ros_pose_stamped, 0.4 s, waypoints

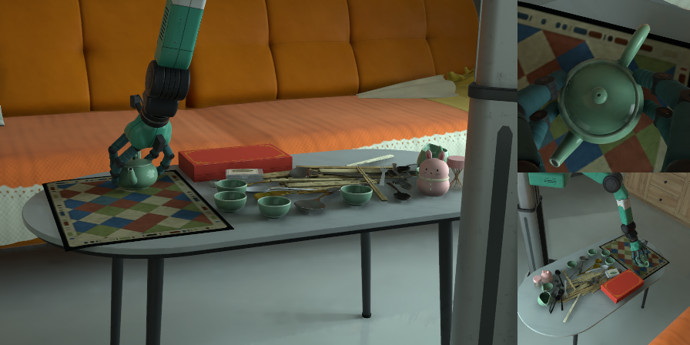R 679 -147 47, 50 -27 -82, -47 -88 0, 63, tips 19 -43 146, 18 37 146, -18 48 147, -18 -56 147. Camera -218 1185 481, 40 -88 -27, -91 -42 0
pose: {position: {x: 0.6789, y: -0.1469, z: 0.0465}, orientation: {x: 0.925, y: -0.233, z: 0.291, w: 0.075}}
gripper: {position: 0.0635}
thumb: {thumb_x: 0.0189, thumb_y: -0.0429, thumb_z: 0.1464}
index: {index_x: 0.0184, index_y: 0.0366, index_z: 0.1461}
middle: {middle_x: -0.0184, middle_y: 0.0482, middle_z: 0.1470}
ring: {ring_x: -0.0184, ring_y: -0.0556, ring_z: 0.1467}

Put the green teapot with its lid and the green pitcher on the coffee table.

pose: {position: {x: 0.6686, y: -0.1544, z: 0.1036}, orientation: {x: 0.926, y: -0.234, z: 0.287, w: 0.074}}
gripper: {position: 0.1068}
thumb: {thumb_x: 0.0190, thumb_y: -0.0617, thumb_z: 0.1464}
index: {index_x: 0.0184, index_y: 0.0611, index_z: 0.1464}
middle: {middle_x: -0.0184, middle_y: 0.0613, middle_z: 0.1469}
ring: {ring_x: -0.0184, ring_y: -0.0688, ring_z: 0.1467}
